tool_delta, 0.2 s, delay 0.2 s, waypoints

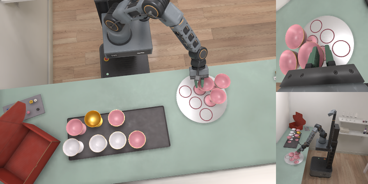R 346 1047 330, 19 71 -68, -97 22 -4, 20. Base. Camera 1165, 0 96 26, 100 0 0

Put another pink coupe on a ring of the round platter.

R523514470499500501500 B500500500
